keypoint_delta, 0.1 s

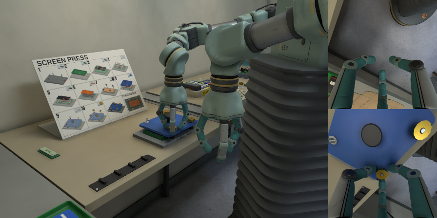R 32 373 854, 0 100 0, 83 0 -55, 36, tips 0 -26 147, 22 13 147, -23 12 147. L 131 307 571, 0 100 0, 90 0 44, 36, tips 0 26 146, 23 -13 147, -23 -13 147. Base. Camera 1229, 0 34 94, 100 0 0

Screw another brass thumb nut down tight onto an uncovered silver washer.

R500499500495501464505501535t500501500i500500500m500500500 L500500500504500502496500498t500500500i500500500m500500500 B500500500
